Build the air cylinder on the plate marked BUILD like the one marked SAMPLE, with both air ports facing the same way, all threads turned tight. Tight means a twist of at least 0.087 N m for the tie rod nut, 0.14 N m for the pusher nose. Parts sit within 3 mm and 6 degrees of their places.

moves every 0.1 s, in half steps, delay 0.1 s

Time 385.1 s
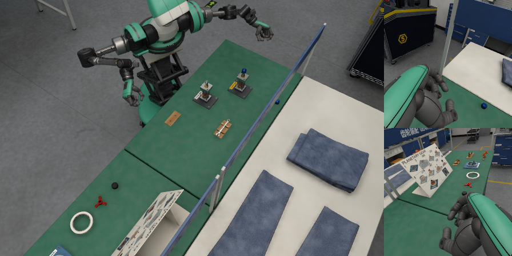C557 R441829501562573472461498408006t517532606i518562608m507543574r491540566l478539559e355827581 L618827620517567428403500477007t518469607i518437608m506457574r490459566l479461560e571847716

R549508527504466512500
R549508527504466512500
R550510524504464512500
R550510524502464513500
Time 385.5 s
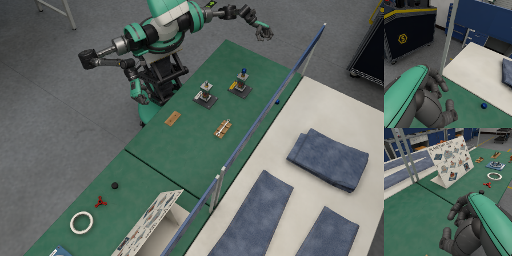C557 R451831507561578488483498401006t517532606i518562608m507543574r491540566l478539559e357827577 L618827620517567428403500477007t518469607i518437608m506457574r490459566l479461560e571847716

R550510524501466511500
R549510527501466511500
R550510528499466512500
R551508526497466513500
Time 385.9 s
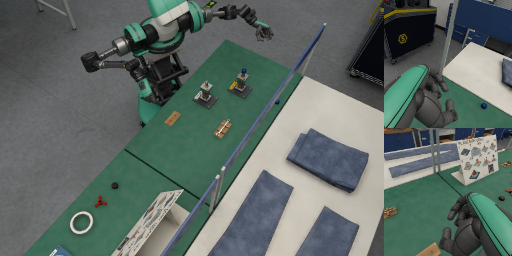C557 R461833513554584505510499401006t517532606i518562608m507543574r491540566l478539559e362827571 L618827620517567428403500477007t518469607i518437608m506457574r490459566l479461560e571847716

R551508526496466511500
R551510526496466511500e530492471
R552510527496464511500
R552508527494464510500
